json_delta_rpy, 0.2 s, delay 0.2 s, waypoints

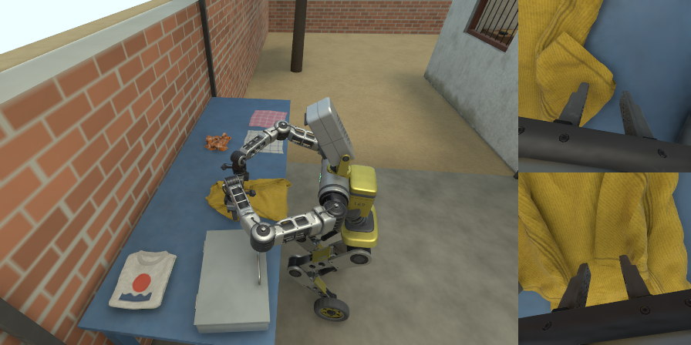R 499 6 48, 0 0 -100, 12 -99 0, 40. L 476 163 44, 0 -5 -100, -12 99 -5, 43. Base. Camera 159 952 1013, 19 -74 -65, -97 -24 -1

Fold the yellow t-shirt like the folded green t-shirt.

{"right": {"position": {"x": 0.3, "y": 0.0, "z": -3.9}, "rotation": {"roll": 0.0, "pitch": 0.0, "yaw": -0.1}}, "left": {"position": {"x": -0.4, "y": 0.3, "z": -1.6}, "rotation": {"roll": 0.0, "pitch": -0.2, "yaw": 0.2}}, "base": {"forward": 0.4, "left": 0.0, "turn_left": 0.0}}
